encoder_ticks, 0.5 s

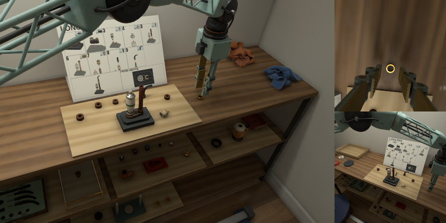R joints -22 74 39 0 67 -156, 1036 404 64, -1 0 -100, -3 -100 0, 45. Torso joints 158. Camera 453 -324 732, 37 64 -67, 90 -43 9
1799,2887,2494,2047,2816,271,45,158

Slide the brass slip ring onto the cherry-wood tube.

1799,2890,2505,2046,2796,275,45,158
